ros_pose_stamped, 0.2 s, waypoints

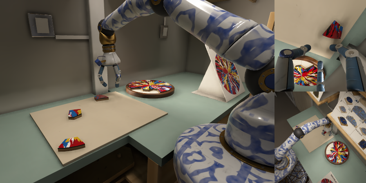R 652 -14 81, -6 -6 -100, 99 -15 -5, 59, tips 0 -38 146, 33 19 147, -32 19 147. Base. Camera 29 421 294, 68 -66 -32, -69 -72 1
pose: {position: {x: 0.6520, y: -0.0136, z: 0.0807}, orientation: {x: 0.756, y: 0.653, z: -0.040, w: 0.004}}
gripper: {position: 0.0591}
thumb: {thumb_x: 0.0000, thumb_y: -0.0375, thumb_z: 0.1463}
index: {index_x: 0.0328, index_y: 0.0186, index_z: 0.1466}
middle: {middle_x: -0.0323, middle_y: 0.0188, middle_z: 0.1467}
base: {forward: 0.0000, left: 0.0000, turn_left: 0.000}

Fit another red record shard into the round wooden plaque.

pose: {position: {x: 0.6669, y: 0.0295, z: 0.0644}, orientation: {x: 0.821, y: 0.571, z: -0.013, w: 0.004}}
gripper: {position: 0.0594}
thumb: {thumb_x: 0.0000, thumb_y: -0.0378, thumb_z: 0.1463}
index: {index_x: 0.0329, index_y: 0.0184, index_z: 0.1459}
middle: {middle_x: -0.0317, middle_y: 0.0186, middle_z: 0.1455}
base: {forward: 0.0000, left: 0.0002, turn_left: 0.000}
